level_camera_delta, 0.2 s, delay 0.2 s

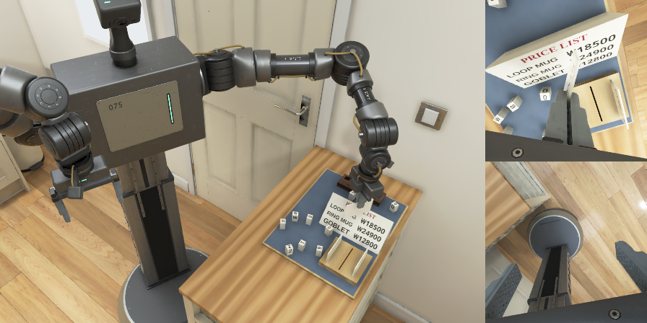R -343 697 601, 0 100 0, -88 0 -47, 110. L 368 955 835, 0 100 0, 33 0 -94, 2. Base. Camera 1129, 0 68 73, 100 0 0

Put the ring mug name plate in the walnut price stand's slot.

R499500500 L529501582500551500498 B500500500
